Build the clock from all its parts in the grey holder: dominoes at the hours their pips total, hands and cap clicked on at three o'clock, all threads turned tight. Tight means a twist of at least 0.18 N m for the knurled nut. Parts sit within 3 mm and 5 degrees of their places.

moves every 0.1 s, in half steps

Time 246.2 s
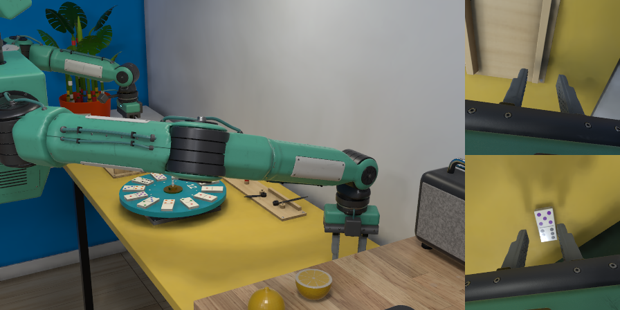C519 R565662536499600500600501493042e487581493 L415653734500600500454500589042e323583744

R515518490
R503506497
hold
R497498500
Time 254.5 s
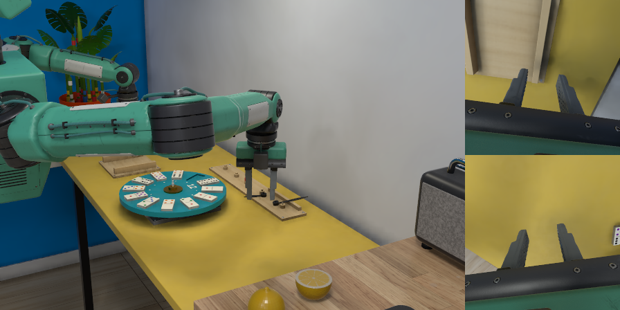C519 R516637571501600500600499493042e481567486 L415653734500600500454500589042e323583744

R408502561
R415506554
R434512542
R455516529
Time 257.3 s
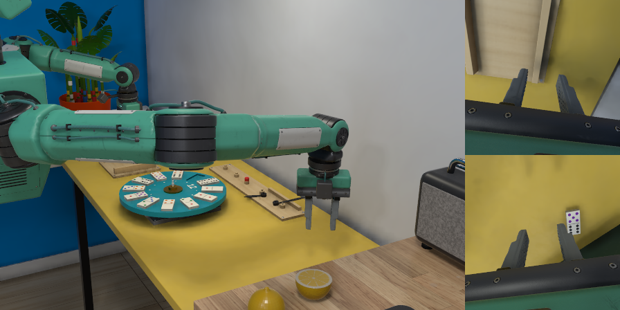C519 R552647545499600500600501493042e483574487 L415653734500600500454500589042e323583744

R561574456
R557568461
R546556469
R531540480
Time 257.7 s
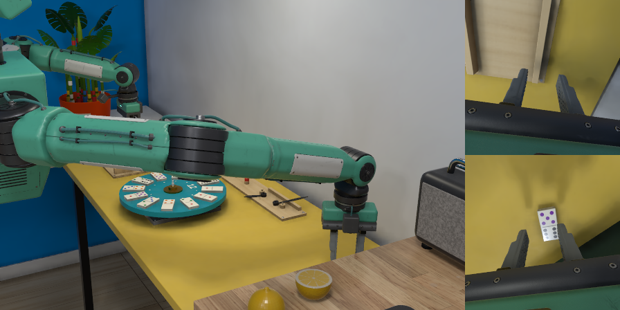C519 R564661536499600500600501493042e487581493 L415653734500600500454500589042e323583744

R515520490
Re503496511
hold
hold
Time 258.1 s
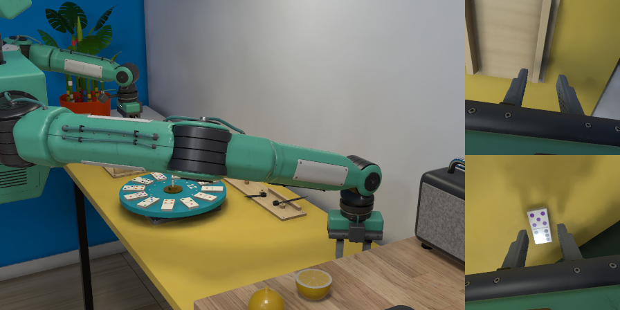C519 R566664535500600500600500493042e487582494 L415653734500600500454500589042e323583744

R482478510
R465454522
R448432534
R439420541
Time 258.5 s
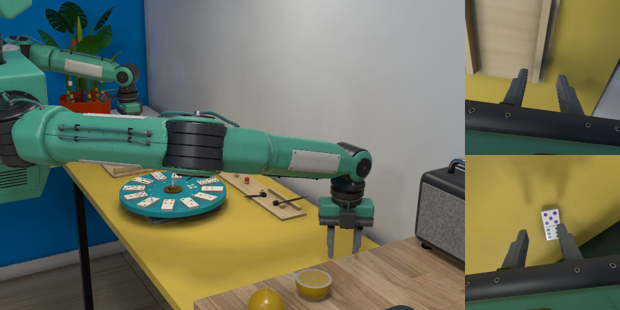C519 R560656539500600500600500493042e485577490 L415653734500600500454500589042e323583744

R433416544
R429420548
R422434552
R413452558
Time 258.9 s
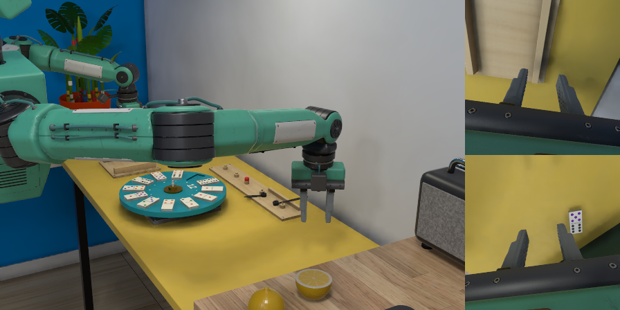C519 R548641548501600500600499493042e481571484 L415653734500600500454500589042e323583744

R406474560e494482497
R404490563e500484506
R404496566e504486513
R404498566
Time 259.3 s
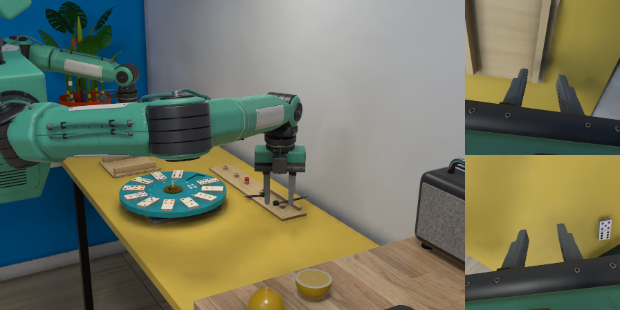C519 R526637564501600500600499493042e480568484 L415653734500600500454500589042e323583744

R404500563
R404502563
R408504561
R415506557e518484542
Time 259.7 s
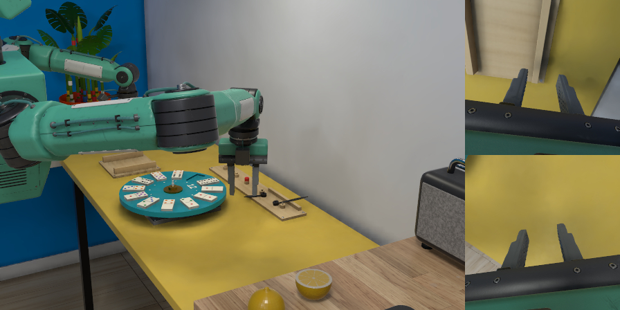C519 R506637577501600500600499493042e483566489 L415653734500600500454500589042e323583744

R433512544
R455514529
R478512512
R493502502
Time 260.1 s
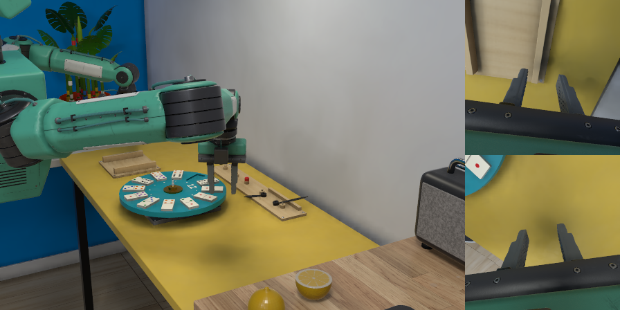C519 R496640584501600500600499493042e485565495 L415654734500600500454500589042e323583744

R499498499
hold
R503498497
R521496484
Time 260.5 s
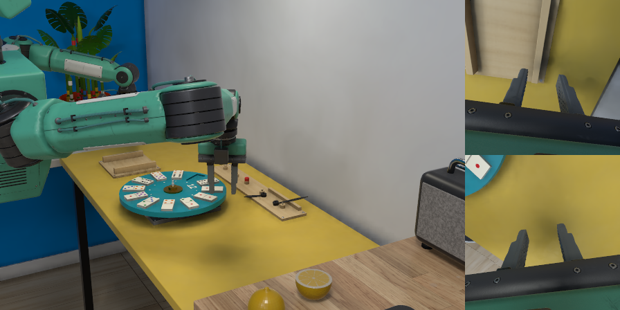C519 R497640584500600500600500493042e485565495 L415653734500600500454500589042e323583744

R542492468
R567492451
R584496439
R591498435e488510475
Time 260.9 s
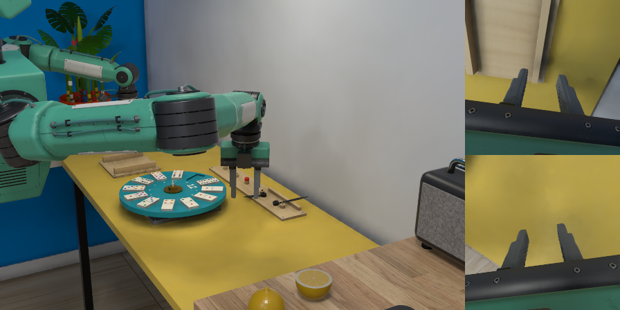C519 R512639573500600500600500493042e482567488 L415653734500600500454500589042e323583744

R591498435e491506483
R592498436e493508485
R592498436e497510492
R592500436e501510499
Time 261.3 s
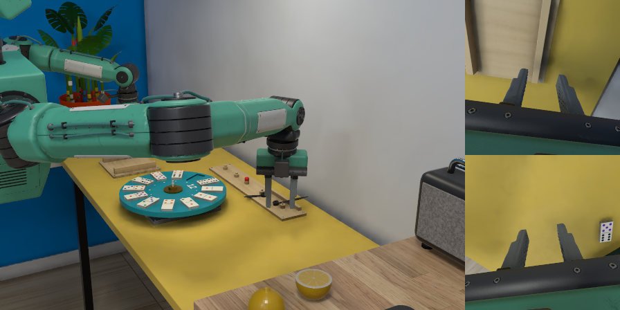C519 R532639560500600500600500493042e480569484 L415653734500600500454500589042e323583744

R589506436e506510506
R586522439e510514513
R584538442e515520520
R575558448e519524526
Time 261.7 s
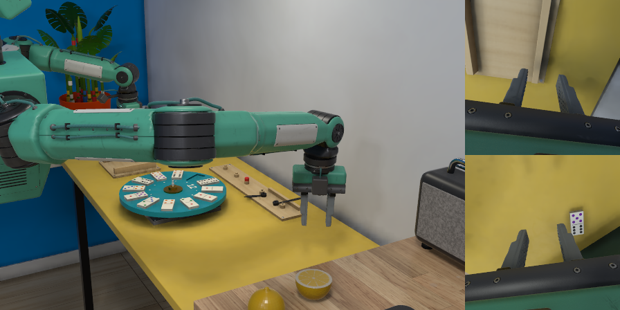C519 R550645547499600500600501493042e482572486 L415653734500600500454500589042e323583744

R568570452
R561574456500498497500
R557570461
R546556469
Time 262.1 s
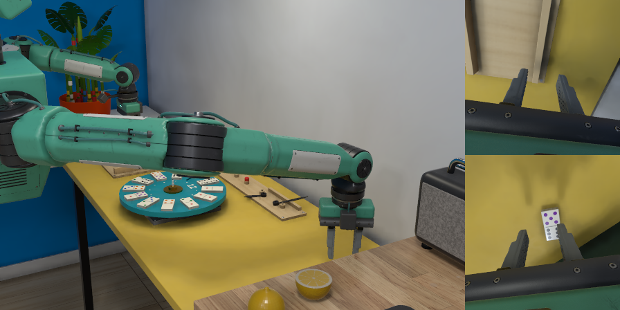C519 R563660537500600500600500494042e486579491 L415653734500600500454500589042e323583744

R532538478
R514518491
R503504497
hold
hold
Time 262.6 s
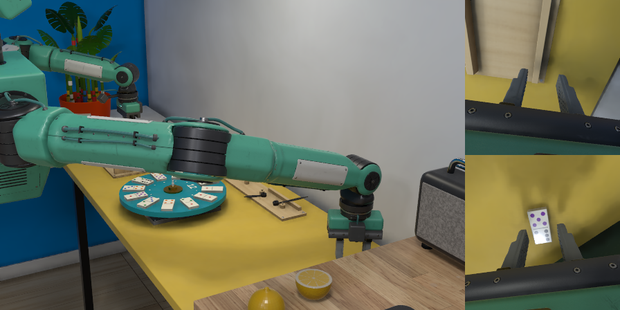C519 R566664535500600500600500494042e487582494 L415653734500600500454500589042e323583744

hold
hold
R497498500
R496498501
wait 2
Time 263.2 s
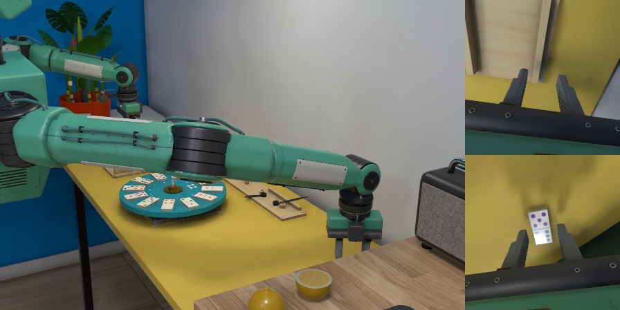C519 R566664536500600500600500494042e487582494 L415653734500600500454500589042e323583744

hold
R482476510
R465454522
R448432534
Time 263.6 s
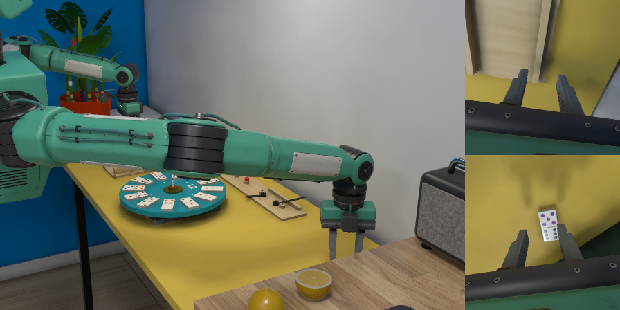C519 R562658539500600500600500494042e486580491 L415653734500600500454500589042e323583744

R437422539
R433416544e484460479
R430420547
R422434552
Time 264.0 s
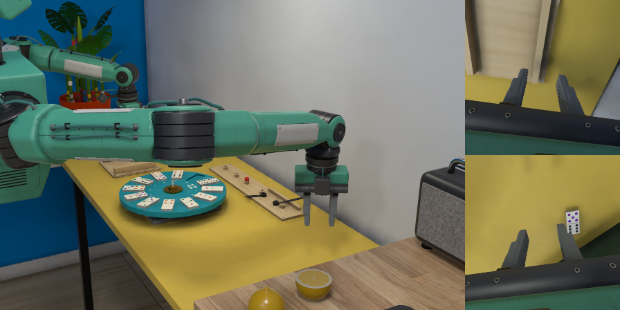C519 R548641549501600500600499494042e482572485 L415653734500600500454500589042e323584744

R415454557
R408474561
R404488563
R404498563e504486513
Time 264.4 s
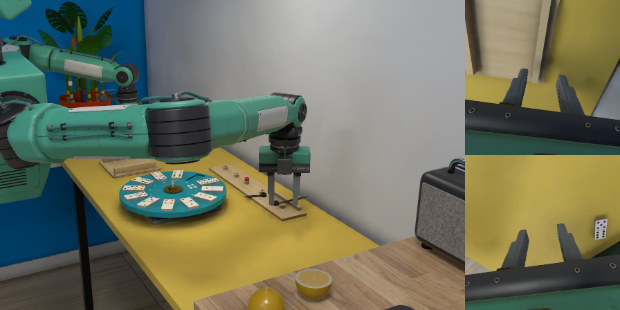C519 R531637560501600500600499494042e480569483 L415653734500600500454500589042e323584744

R404500566e509484520
R404500566e512486525
R404500563500500503500e515488531
R409504560e516486538
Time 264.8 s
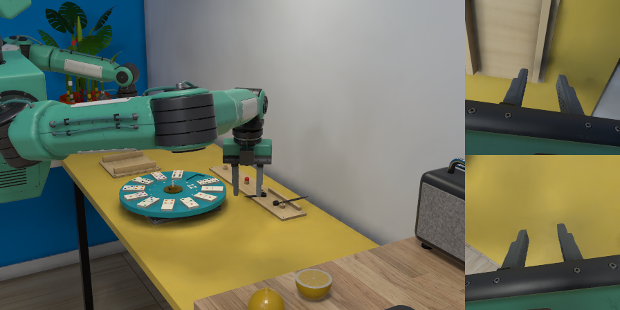C519 R509637576501600500600499494042e482566488 L415653734500600500454500589042e323583744

R416506555
R434512542
R454514528
R476512513
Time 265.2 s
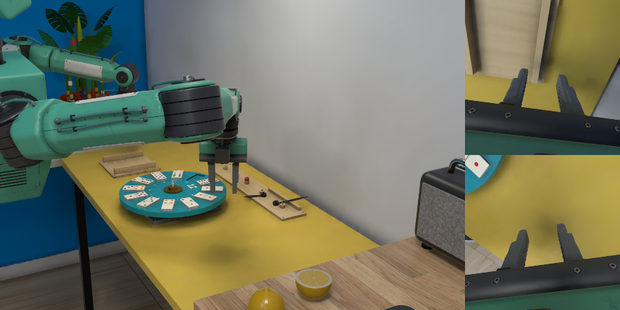C519 R496640584500600500600500494042e485564494 L415653734500600500454500589042e323583744

hold
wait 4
R500498497
hold
hold
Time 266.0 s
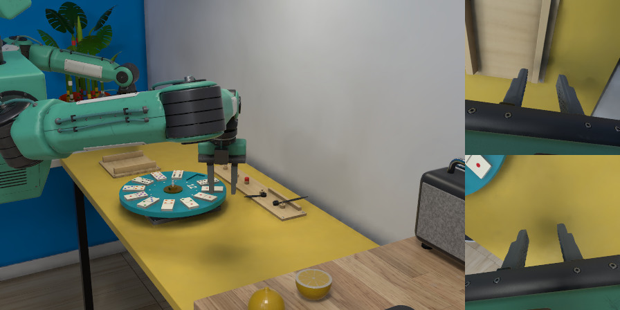C519 R496640584500600500600500494042e485565495 L415653734500600500454500589042e323583744

hold
R519494483
R543492467
R568494449
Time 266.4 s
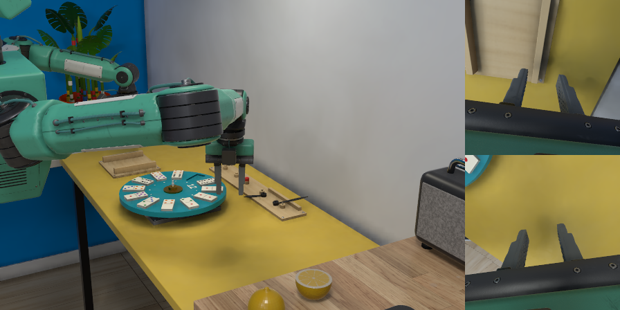C519 R502639580500600500600500494042e484565492 L415653734500600500454500589042e323583744

R585496440e487510468
R592498436e487508471
R591498435e491510480
R591498435e494510486
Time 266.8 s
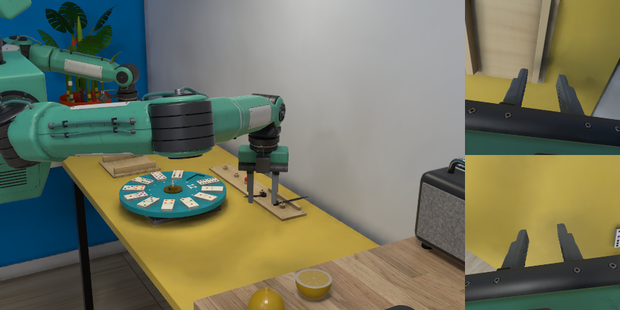C519 R522639566499600500600501494042e481568485 L415653734500600500454500589042e323583744

R592498436
R592500436500500497500
R589506436
R586522439
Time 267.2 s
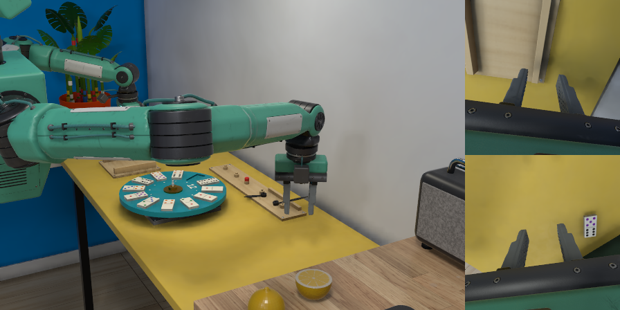C519 R541640553500600500600500494042e480570484 L415653734500600500454500589042e323583744

R584538442
R575558448e517522525
R568570452e519526529
R561574456e522530535
